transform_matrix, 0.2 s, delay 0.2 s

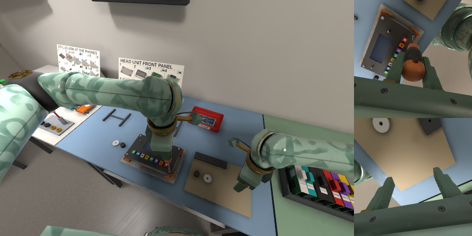R 318 -207 97, -1 -1 -100, 83 -56 -1, 73. L 339 61 209, 0 -1 -100, -100 -5 0, 31. Base. Camera 139 8 573, 69 7 -72, 10 -100 0
right matrix: 0.563 0.826 -0.012 0.318 0.826 -0.563 -0.008 -0.207 -0.013 -0.005 -1.000 0.097; gripper: 0.073
left matrix: 0.049 -0.999 0.001 0.339 -0.999 -0.049 -0.007 0.061 0.007 0.000 -1.000 0.209; gripper: 0.031
base: 0.000 0.000 0.000

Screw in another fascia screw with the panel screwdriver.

right matrix: 0.563 0.826 -0.012 0.318 0.826 -0.563 -0.008 -0.207 -0.014 -0.006 -1.000 0.096
left matrix: 0.186 -0.982 -0.007 0.339 -0.982 -0.186 -0.007 0.061 0.006 0.008 -1.000 0.227; gripper: 0.000
base: 0.000 0.000 -0.001
